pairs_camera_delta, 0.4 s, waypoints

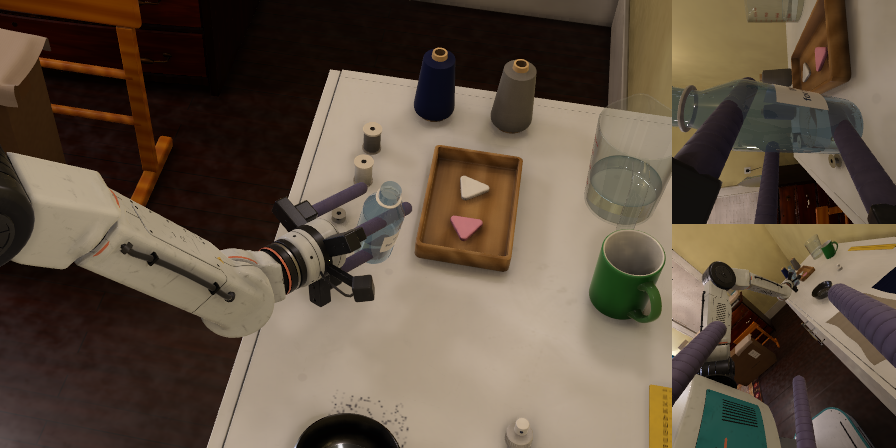R -336 426 548, 41 -54 73, 91 22 -35, 116. L 59 -12 1305, 73 -38 57, 6 86 50, 76. Camera 1068, 1 -66 -75

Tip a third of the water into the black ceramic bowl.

L: position x=+8 y=-11 z=+32 rotation rx=-9.3 ry=+1.0 rz=-8.4 grip=-8
